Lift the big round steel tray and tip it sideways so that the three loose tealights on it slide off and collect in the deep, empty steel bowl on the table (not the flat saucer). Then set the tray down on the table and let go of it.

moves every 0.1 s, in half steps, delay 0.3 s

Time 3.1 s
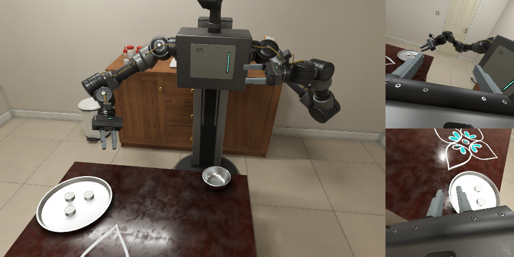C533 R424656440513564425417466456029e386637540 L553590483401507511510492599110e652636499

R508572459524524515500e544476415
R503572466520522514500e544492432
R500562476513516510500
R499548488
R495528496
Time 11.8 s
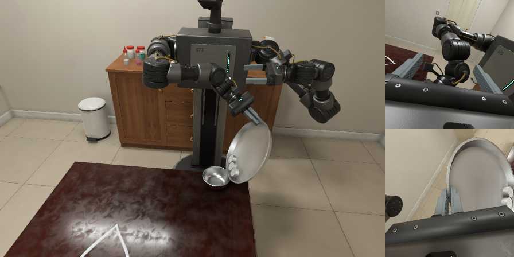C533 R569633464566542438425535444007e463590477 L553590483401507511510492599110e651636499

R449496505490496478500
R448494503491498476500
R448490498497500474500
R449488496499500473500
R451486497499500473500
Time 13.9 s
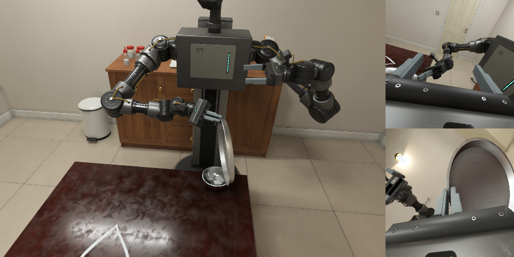C533 R533629463579492439459568439007e415635503 L553590483401507511510492599110e651636499

R494478499496504533500e496396456
R470482493496506538500e478372468
R451488491496508538500e467366485
R430494485496510538500e460356501
R416502481496510538500e462354515
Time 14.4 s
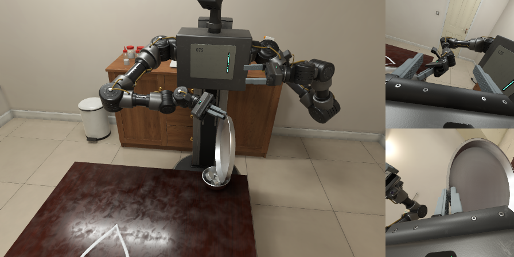C533 R534625463576511436443556440007e415614493 L553590483401507511510492599110e651636499

R405510476498512539500e461366528
R396514472499512539500e463384538
R390522467500514538500
R386528465500514538500
R385534462502514538500
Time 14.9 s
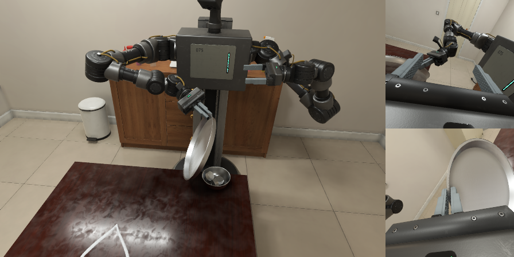C533 R515626459563534430423533446007e405580498 L553590483401507511510492599110e651636499

R388536461503514537500e478456534
R389542460504514535500
R391548459504512535500
R392552457506512536500e483512514
R394556458506514534500e492516503
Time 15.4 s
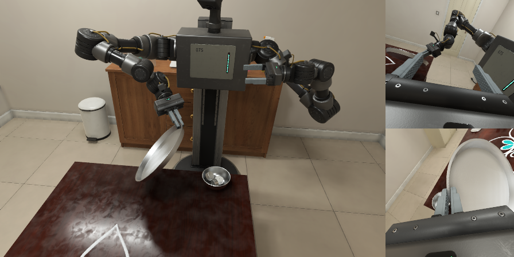C533 R486634449541552425410508457007e398568507 L553590483401507511510492599110e651636499

R400560458506514534500e501518494
R403564457508514535500e505532485
R408572460510512535500e510538478
R412578462510512535500
R418584462509512537500e528544462
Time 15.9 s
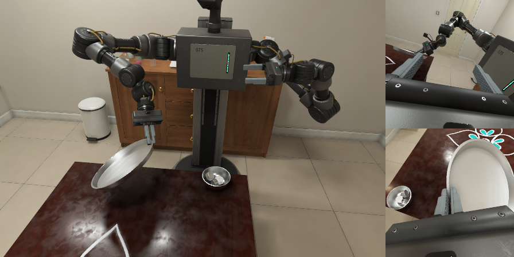C533 R460648439515565426407483467007e395572508 L553590483401507511510492599110e651636499

R428590465509510537500e534558456
R438600471512508536500
R448602478513506535500e544566457
R459598488510504527500e537574468 Le499502502
R471588496505502518500e524566482
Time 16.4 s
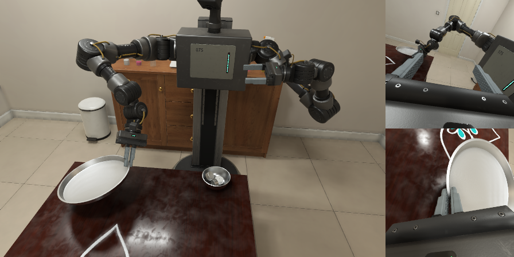C533 R439669429487573433413459473007e402585500 L553590483401507511510492599110e651636499

R483570499502502510500e518552491 Le502500501
R494548499
R500526500
R502520505
R502506501
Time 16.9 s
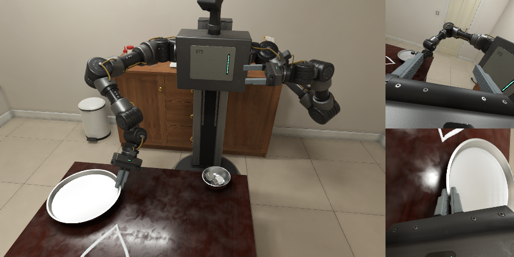C533 R430691426473574439420447472007e407598496 L553589483401507511510492599110e652635499

hold
hold
R502500501501500503510
R500500500501500503507
hold
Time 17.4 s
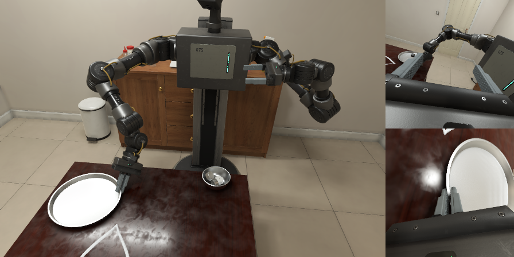C533 R430695426473574438420447472007e408600495 L553590483401507511510492599110e652636499

hold
R504504502500498500505
R507492503
R516478508501500498520
R524450511
